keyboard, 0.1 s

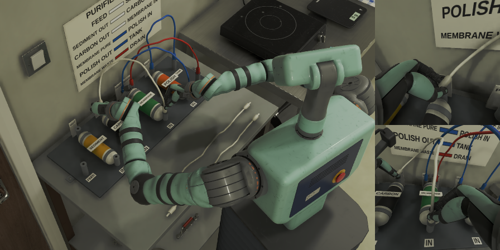R -52 1302 1120, -52 81 -25, -44 -1 90, 3, tips 14 30 106, 18 45 106, 4 47 105. L -280 1326 1124, -7 77 64, 100 5 5, 6, tips 16 -31 103, 17 -53 105, 3 -47 105. Base. Camera 1411, 1 78 62, 100 -2 0

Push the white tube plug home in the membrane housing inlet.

R> f2 x3 L> x6
